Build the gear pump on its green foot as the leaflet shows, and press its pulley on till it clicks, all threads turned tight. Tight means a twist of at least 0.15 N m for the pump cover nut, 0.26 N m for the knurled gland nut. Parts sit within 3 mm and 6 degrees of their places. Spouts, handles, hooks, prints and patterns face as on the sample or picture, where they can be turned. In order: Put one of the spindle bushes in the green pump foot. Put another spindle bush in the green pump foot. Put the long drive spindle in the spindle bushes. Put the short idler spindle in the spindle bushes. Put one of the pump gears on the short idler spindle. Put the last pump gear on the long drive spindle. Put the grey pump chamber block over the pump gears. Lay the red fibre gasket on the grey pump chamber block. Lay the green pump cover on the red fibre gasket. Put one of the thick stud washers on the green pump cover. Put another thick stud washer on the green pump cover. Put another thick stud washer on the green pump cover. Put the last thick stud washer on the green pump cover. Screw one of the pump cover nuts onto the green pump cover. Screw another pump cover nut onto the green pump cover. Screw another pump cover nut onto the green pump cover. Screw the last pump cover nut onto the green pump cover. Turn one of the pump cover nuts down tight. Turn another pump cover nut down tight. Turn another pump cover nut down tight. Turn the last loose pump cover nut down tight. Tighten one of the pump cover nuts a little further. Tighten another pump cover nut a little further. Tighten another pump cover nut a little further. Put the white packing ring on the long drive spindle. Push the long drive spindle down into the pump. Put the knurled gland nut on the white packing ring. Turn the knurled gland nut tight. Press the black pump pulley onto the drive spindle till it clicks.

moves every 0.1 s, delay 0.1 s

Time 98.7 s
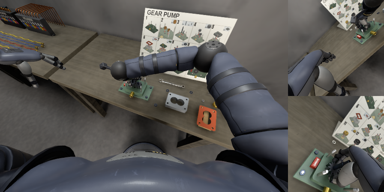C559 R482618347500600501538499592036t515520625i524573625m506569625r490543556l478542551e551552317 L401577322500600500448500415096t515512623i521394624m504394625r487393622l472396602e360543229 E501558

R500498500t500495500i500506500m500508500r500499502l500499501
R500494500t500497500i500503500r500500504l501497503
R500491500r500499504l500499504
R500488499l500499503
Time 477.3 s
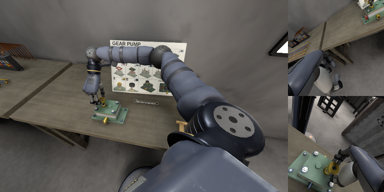C548 R441604336503600500481500402031t515523624i524570625m506569625r490543556l478542551e518552350 L365579228500600499520500402009t518470607i518436608m506457574r490460566l478461560e398549133 E458548

R501503500
R500504500
R500505500
R500504500
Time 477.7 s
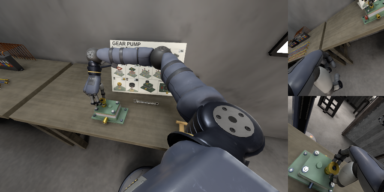C548 R441605336503600500481500402031t515523624i524570625m506569625r490543556l478542551e517553350 L365579228500600499520500402009t518470607i518436608m506457574r490460566l478461560e398549133 E458548

R500503500
R500505500
R500508500t502517496
R500508500
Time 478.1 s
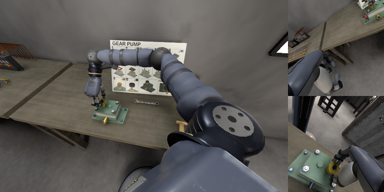C548 R441608336503600500481500402031t515523624i524570625m506569625r490543556l478542551e517554350 L365579228500600499520500402009t518470607i518436608m506457574r490460566l478461560e398549133 E458548

R500506500
R500503500
R500502500
R501503500t501514496i499492498m500491497
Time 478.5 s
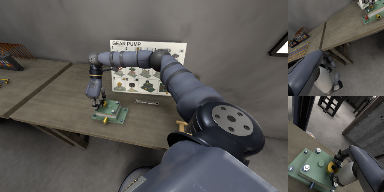C548 R441610337503600500480500402025t515527624i524568625m506568625r490543556l478542551e517555350 L365579228500600499520500402009t518470607i518436608m506457574r490460566l478461560e398549133 E458548

R501503500
R501503500
hold
hold
R501503501500508500500
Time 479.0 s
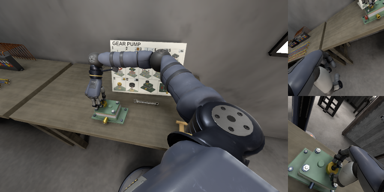C548 R441610337502600500479501402028t514525624i524568625m506567625r490543556l478542551e517555350 L365579228500600500520500402009t518470607i518436608m506457574r490460566l478461560e398549133 E458548

R501504501500516500500
R502504501500524500500t503516497i498493499m500492498
R502504501500529500500t503510499i499496500m500495499e527497505
R501504501499527500500t504507499i499497500m500496499r500499502l501499502e523495504
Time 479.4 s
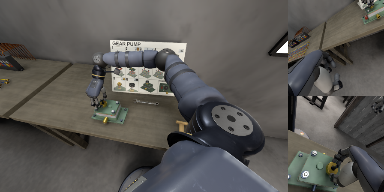C548 R441610337502600499446501416030t514524624i524569625m506568626r490543556l478542551e526554352 L365579228500600500520500402009t518470607i518436608m506457574r490460566l478461560e398549133 E458548

R501504500499521500500
R501504500500512500500t503510498i499495499r500499503l501499503
hold
Rt503513497i499494498m500494498l500500501
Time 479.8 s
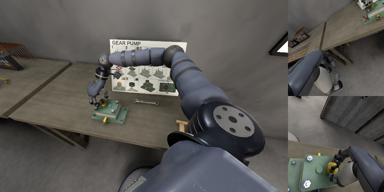C548 R441609337502600499434501425030t515523624i524570626m506568625r490542559l479541554e531552352 L365578228500600500520500402009t518470607i518436608m506457574r490460566l478461560e398549133 E458548

hold
R500500500t503515497i499493499m500493498r500500499l500500499
hold
Rt503515497i499492499r500501498l500500498
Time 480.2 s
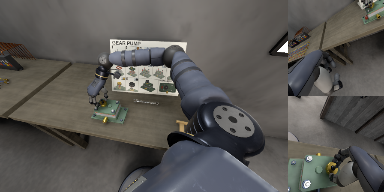C548 R440608337502600499434501425027t515526624i524569625m506566625r490542559l479541553e531552352 L365578228500600500520500402009t518470607i518436608m506457574r490460566l478461560e398549133 E458548

Rt502508499i499496499m500497499l500500499
Rt502505499r500500501l500500501
Rt500502499r500499502
Rt500503499r500499502
